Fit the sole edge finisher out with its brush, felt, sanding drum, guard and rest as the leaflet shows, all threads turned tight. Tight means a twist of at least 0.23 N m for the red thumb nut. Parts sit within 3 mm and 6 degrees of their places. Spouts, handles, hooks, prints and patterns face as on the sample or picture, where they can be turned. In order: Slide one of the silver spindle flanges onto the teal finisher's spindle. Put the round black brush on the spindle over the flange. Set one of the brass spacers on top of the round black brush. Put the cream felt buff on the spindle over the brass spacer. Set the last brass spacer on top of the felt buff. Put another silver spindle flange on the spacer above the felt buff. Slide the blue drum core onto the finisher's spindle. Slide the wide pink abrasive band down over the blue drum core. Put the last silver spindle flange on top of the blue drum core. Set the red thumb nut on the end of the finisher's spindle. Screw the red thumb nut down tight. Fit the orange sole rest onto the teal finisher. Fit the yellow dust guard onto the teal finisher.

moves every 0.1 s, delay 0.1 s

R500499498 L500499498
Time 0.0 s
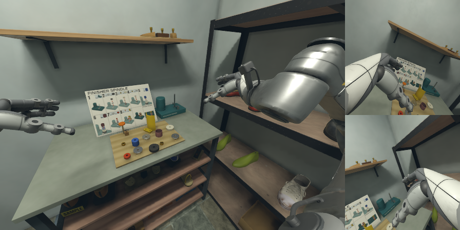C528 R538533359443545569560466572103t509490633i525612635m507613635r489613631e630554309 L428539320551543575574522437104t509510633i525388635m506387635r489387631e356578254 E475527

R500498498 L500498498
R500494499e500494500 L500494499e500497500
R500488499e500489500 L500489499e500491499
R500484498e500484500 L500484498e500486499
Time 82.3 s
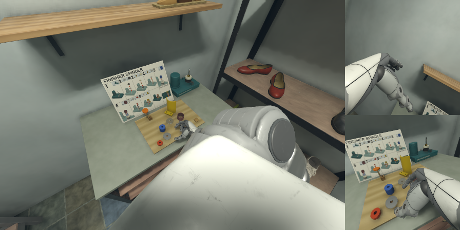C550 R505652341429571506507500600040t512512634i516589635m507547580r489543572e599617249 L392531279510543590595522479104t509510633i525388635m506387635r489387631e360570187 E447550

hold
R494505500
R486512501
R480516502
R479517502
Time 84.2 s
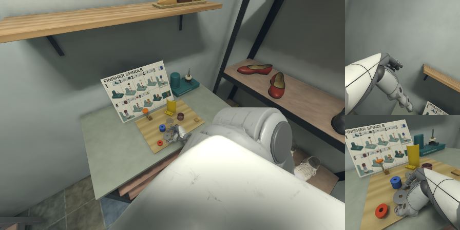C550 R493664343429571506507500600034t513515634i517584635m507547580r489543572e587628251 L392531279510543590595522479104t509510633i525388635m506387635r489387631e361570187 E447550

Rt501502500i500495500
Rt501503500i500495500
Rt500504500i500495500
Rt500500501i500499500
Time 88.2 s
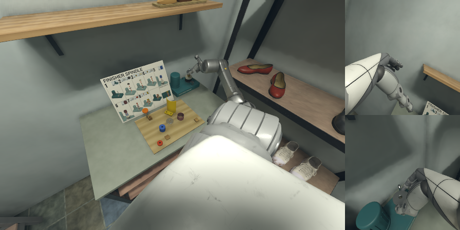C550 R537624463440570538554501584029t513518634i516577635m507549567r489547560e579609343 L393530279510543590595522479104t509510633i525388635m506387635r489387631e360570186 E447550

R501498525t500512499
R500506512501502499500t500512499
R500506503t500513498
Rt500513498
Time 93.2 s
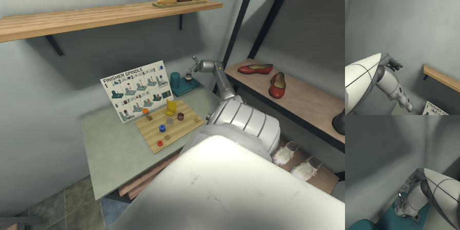C551 R537628471442571541557500582034t513516634i516585636m507547580r489544571e575608346 L393530279510543590595522479104t509510633i525388635m506387635r489387631e360570186 E447550

R499483461500491500500t500503499i501494499m500500499e524505478
R499497454500490500500t500499500i500499500m499500500e525509471
R499505451500489501500e524512467
R499510449499489501500t500501500i500503500m500500501e523512465
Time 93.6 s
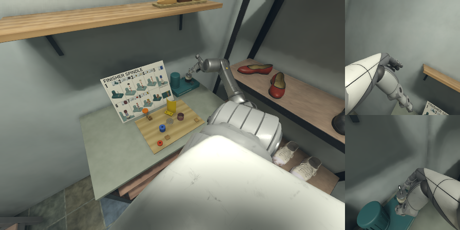C550 R536625452437571533546499589033t513515634i516583635m506547580r489544571e586612333 L393530279510543590595522479104t509510633i525388635m506387635r489387631e360570186 E447550

R498511449499489500500t500502500i500502500e521511464
R498511448500489500500e519510463
R497511448500489501500
R495511449499489501500
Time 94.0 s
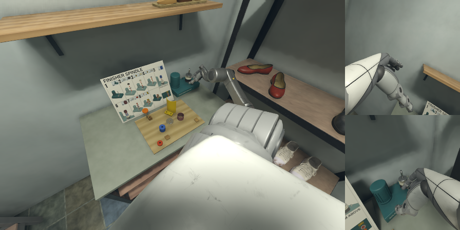C550 R535630430434571523532499595032t513517634i516585635m507547580r489544571e595616317 L393530279510543590595522479104t509510633i525388635m506387635r489387631e360570187 E447550

R492511450499489501500
R489511451500489501500e509507467
R486512452500489501500e506507468
R482512453499489500500e505505472
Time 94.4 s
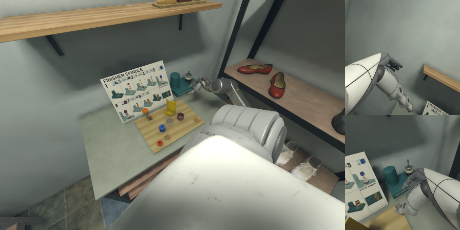C550 R529635409431571513517499599032t513517634i516585635m507547580r489544571e599619302 L392530279510543590595522479104t509510633i525388635m506387635r489387631e360570187 E447550

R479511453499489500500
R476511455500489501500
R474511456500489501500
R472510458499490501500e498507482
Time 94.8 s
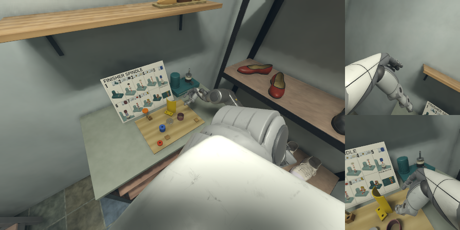C550 R519640390430571502502499600032t513517634i516585635m507547580r489544571e601620292 L392531279510543590595522479104t509510633i525388635m506387635r489387631e360570187 E447550

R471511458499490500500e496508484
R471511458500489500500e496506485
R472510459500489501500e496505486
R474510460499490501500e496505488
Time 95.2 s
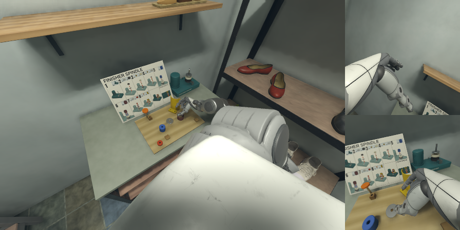C550 R506645372430571491487499599032t513517634i516585635m507547580r489544571e599623285 L392530279510543590595522479104t509510633i525388635m506387635r489387631e360570187 E447550

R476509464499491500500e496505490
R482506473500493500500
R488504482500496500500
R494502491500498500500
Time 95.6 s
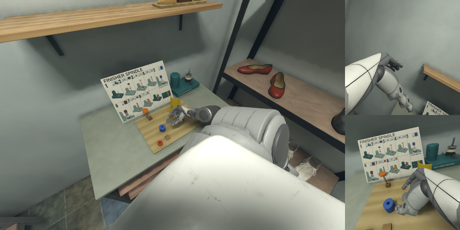C550 R498648360431571484477500597032t513517634i516585635m507547580r489544571e597625281 L392530279510543590595522479104t509510633i525388635m506387635r489387631e361570187 E447550

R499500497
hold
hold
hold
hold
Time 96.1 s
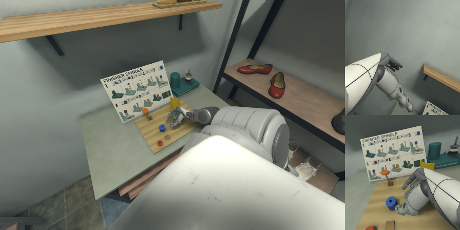C550 R497648359432571484477500597032t513517634i516585635m507547580r489544571e597625281 L392530279510543590595522479104t509510633i525388635m506387635r489387631e360570187 E447550

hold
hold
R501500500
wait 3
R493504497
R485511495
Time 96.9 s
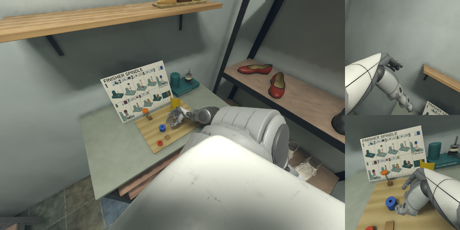C550 R497649359432571484477500597032t513517634i516585635m507547580r489544571e596626281 L392530279510543590595522479104t509510633i525388635m506387635r489387631e360570187 E447550

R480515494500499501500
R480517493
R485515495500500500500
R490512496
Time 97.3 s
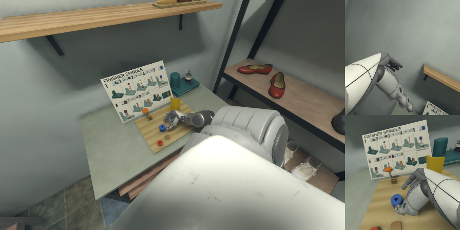C550 R488656357431570483476500597032t513517634i516585635m507547580r489544571e590630280 L392530279510543590595522479104t509510633i525388635m506387635r489387631e361570187 E447550

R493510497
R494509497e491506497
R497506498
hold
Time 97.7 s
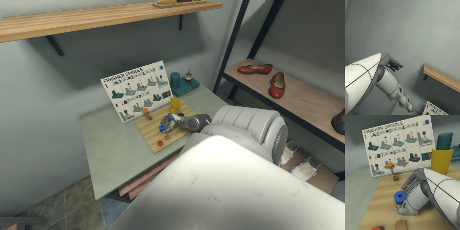C550 R485660356431570483476500597032t513517634i516585635m507547580r489544571e587633279 L393530279510543590595522479104t509510633i525388635m506387635r489387631e360570187 E447550

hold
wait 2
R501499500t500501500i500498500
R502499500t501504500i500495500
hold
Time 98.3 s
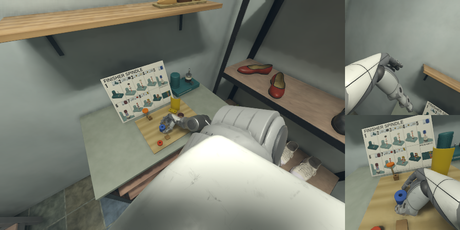C550 R485660356431571483476500597030t513518634i516583635m507547580r489544571e588632279 L393531279510543590595522479104t509510633i525388635m506387635r489387631e361570187 E447550

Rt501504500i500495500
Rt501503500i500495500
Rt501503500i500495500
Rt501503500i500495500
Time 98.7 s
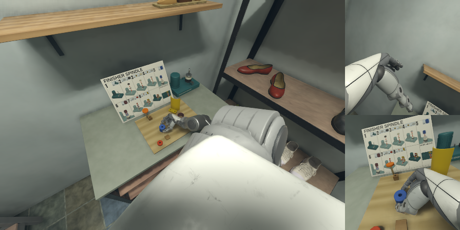C550 R485661356431571483476500597023t514523634i517577636m507547580r489544571e588632279 L393530279510543590595522479104t509510633i525388635m506387635r489387631e361570187 E447550

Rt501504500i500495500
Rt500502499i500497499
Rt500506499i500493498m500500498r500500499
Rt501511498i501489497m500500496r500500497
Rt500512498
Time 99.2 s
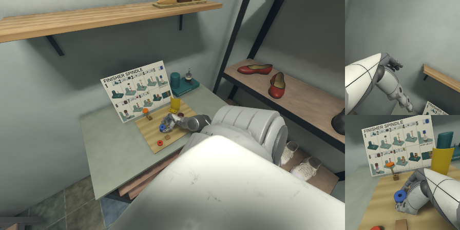C550 R485661356431571483476500597021t514523634i516575635m507547579r489544570e588632279 L393531279510543590595522479104t509510633i525388635m506387635r489387631e361570187 E447550

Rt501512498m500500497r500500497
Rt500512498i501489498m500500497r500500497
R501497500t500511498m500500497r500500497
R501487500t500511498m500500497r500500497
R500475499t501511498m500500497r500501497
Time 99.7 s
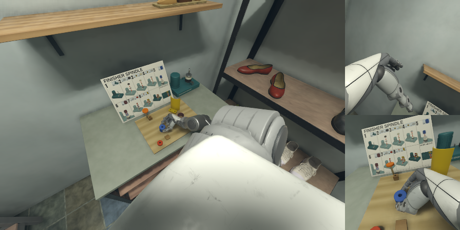C550 R485660356431571483476500597020t514524634i516575635m507547574r489544565e588632280 L393530279510543590595522479104t509510633i525388635m506387635r489387631e361570187 E447550

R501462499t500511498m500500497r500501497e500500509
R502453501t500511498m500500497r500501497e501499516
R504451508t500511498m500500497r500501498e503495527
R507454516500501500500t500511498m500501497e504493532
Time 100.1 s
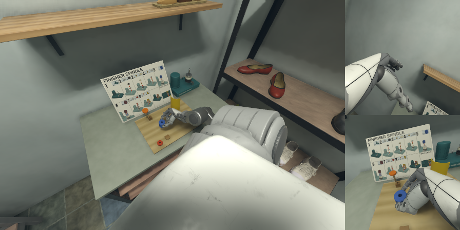C550 R486642357431571483476500597020t514524634i516574635m507547570r489545562e589631287 L393530279510543590595522479104t509510633i525388635m506387635r489387631e361570187 E447550

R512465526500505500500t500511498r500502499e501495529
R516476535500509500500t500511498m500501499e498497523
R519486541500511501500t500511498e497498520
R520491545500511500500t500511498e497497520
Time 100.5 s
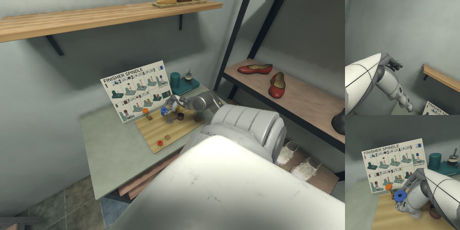C550 R492629370430571490485500599021t514524634i516574635m507548568r489547560e590629297 L393530279510543590595522479104t509510633i525388635m506387635r489387631e361570187 E447550

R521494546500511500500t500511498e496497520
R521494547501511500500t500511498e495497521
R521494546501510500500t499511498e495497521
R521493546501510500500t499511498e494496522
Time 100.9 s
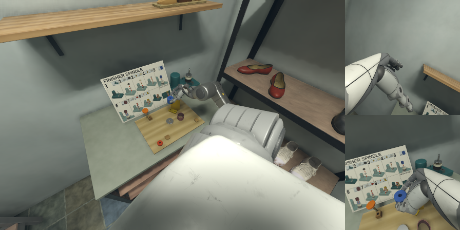C550 R501626391429570500501500600021t514524634i516574635m507548568r489547560e588627307 L393530279510543590595522479104t509510633i525388635m506387635r489387631e360570187 E447550

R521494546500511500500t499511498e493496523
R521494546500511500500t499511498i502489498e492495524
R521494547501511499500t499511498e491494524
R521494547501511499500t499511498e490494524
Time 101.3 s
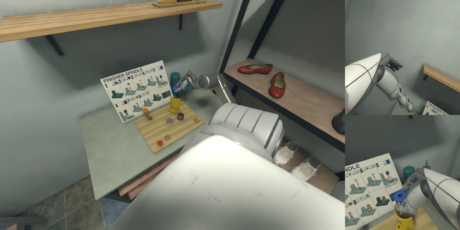C550 R510623412430570511516501599021t514524634i516574635m507548568r489547560e586624317 L393530279510543590595522479104t509510633i525388635m506387635r489387631e360570187 E447550

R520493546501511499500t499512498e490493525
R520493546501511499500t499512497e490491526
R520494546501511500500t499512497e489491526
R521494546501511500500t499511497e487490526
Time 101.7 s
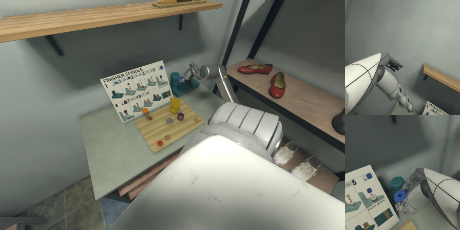C550 R519621433432570521531501595021t514524634i516574636m507548568r489547560e582620328 L393530279510543590595522479104t509510633i525388635m506387635r489387631e360570187 E447550

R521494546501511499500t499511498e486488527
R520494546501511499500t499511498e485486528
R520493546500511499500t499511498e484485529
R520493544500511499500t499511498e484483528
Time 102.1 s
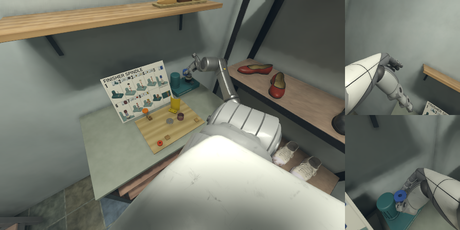C550 R529618454436570531545501589021t514524634i516574636m507548568r489547560e576614340 L393530279510543590595522479104t509510633i525388635m506387635r489387631e360570186 E447550

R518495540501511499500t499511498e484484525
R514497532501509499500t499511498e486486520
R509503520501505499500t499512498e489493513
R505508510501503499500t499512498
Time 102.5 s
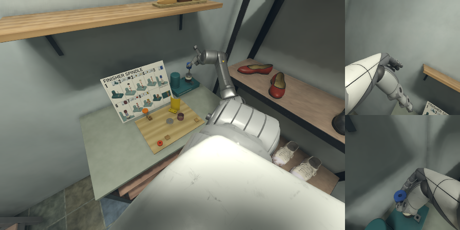C551 R536617471441570539556501583021t514524634i516574636m507548568r489547560e571608348 L393530279510543590595522479104t509510633i525388635m506387635r489387631e361570186 E447550

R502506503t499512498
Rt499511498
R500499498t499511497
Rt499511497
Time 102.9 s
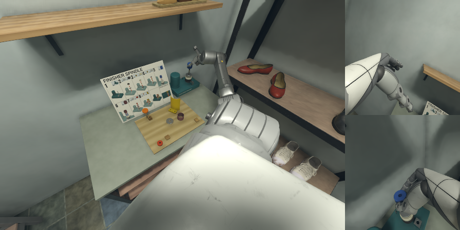C551 R537619473442570541558500582021t514524634i516574636m507548568r489547560e570608349 L393530279510543590595522479104t509510633i525388635m506387635r489387631e360570186 E447550

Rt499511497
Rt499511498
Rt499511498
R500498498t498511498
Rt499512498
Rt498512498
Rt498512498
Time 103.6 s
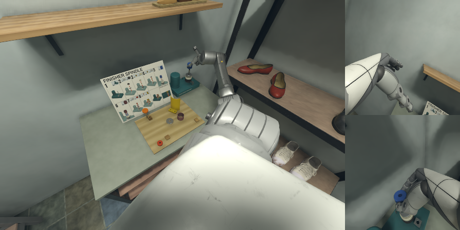C550 R537619473442571541558500582021t514524634i516574636m507548568r489547560e570609349 L393530279510543590595522479104t509510633i525388635m506387635r489387631e360570186 E447550

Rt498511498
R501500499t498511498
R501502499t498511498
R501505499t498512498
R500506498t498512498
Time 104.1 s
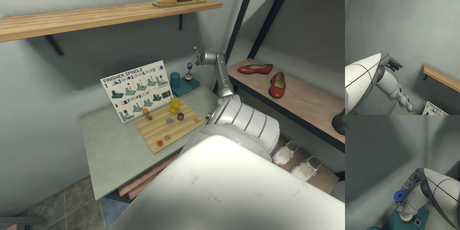C550 R537620473442571541558500582021t514524634i517574636m507548568r489547560e570609349 L393530279510543590595522479104t509510633i525388635m506387635r489387631e360570186 E447550

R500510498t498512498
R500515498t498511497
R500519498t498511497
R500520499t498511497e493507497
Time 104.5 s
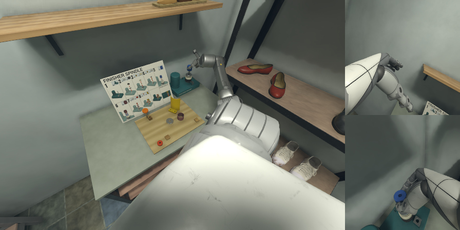C550 R537626473442571541558500582021t514524634i517574636m507548568r489547560e570611347 L393530279510543590595522479104t509510633i525388635m506387635r489387631e360570186 E447550

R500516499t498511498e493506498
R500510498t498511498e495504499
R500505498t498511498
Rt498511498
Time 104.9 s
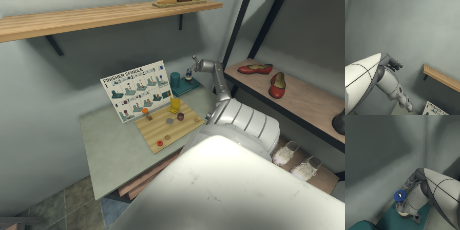C551 R537633473442571541558500582021t514524634i517574636m507548568r489547560e568613346 L393530279510543590595522479104t509510633i525388635m506387635r489387631e361570186 E447550

Rt498511498
Rt498511498
Rt498512498
Rt498512498
Rt499507499i501493499
Rt499502500i500498500
Rt500499500i500501500
hold
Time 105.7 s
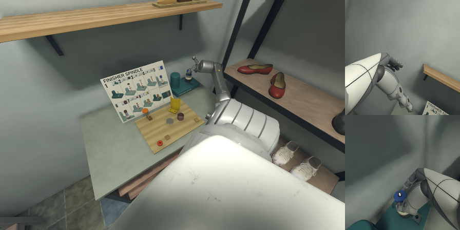C550 R537634473442571541558500582023t514523634i516575636m507548568r489547560e568613346 L393530279510543590595522479104t509510633i525388635m506387635r489387631e360570186 E447550

Rt500499500i500501500
Rt500499500
Rt499496500i500504500
Rt499495500i500507500m500499505r500498504
Rm500499506r500497507
